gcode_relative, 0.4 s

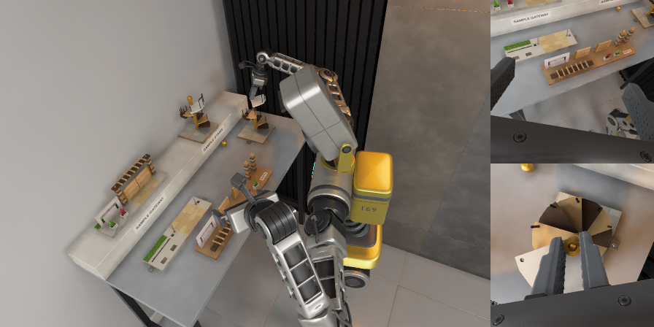R 476 -538 228, 35 11 -93, 30 -95 0, 16. L 249 312 509, 59 -56 -58, -72 -70 -6, 110. Base. Camera 15 789 1153, 28 -66 -70, -96 -27 -12

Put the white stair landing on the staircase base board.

T1 G91 G1 X-0.9 Y1.0 Z-16.3 A0.0 B0.0 C0.0 S0.1
